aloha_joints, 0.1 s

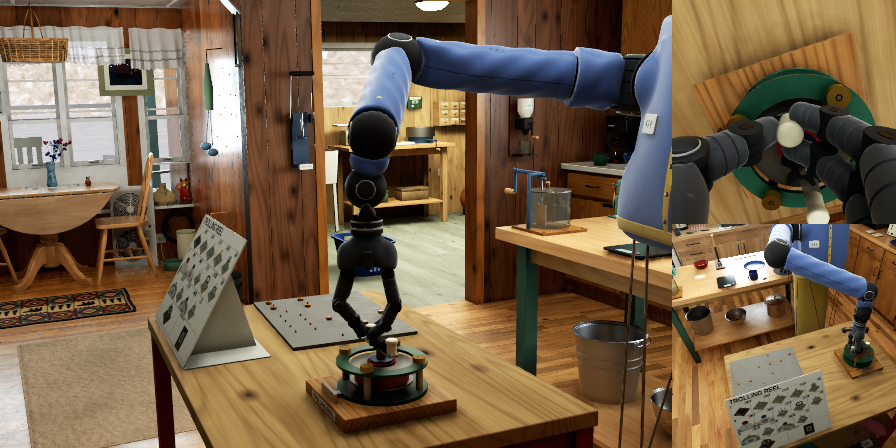R joints 99 11 -114 91 -68 8 -2, 774 63 971, 0 0 -100, -99 14 0, 3, tips 0 -14 175, 15 13 176, -15 9 175. Torso joints 801. Base. Camera 1013 1394 1396, -13 -98 -17, -99 14 -3
[1.734, 0.197, -1.981, 1.589, -1.186, 0.148, -0.037, 0.02, 0.000, -0.014, 0.175, 0.015, 0.013, 0.176, -0.015, 0.009, 0.175, 0.801, 0.000, 0.000, 0.000]

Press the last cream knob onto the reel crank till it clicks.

[1.735, 0.199, -1.979, 1.594, -1.187, 0.147, -0.033, 0.00, 0.000, -0.002, 0.170, 0.015, 0.004, 0.173, -0.015, 0.004, 0.174, 0.801, 0.000, 0.000, 0.000]
